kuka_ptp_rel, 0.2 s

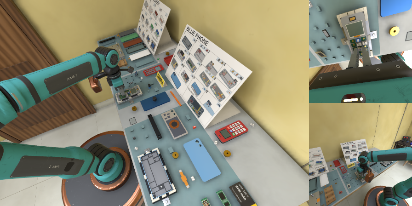R joints -62 -25 133 0 72 -141, 216 288 51, 0 0 -100, 39 -92 0, 12. Camera 496 -282 646, -13 62 -77, 99 2 -15

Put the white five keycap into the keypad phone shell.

PTP_REL {A1 -0.23, A2 0.17, A3 0.40, A4 0.00, A5 -0.58, A6 0.23}
GRIP(9.2)
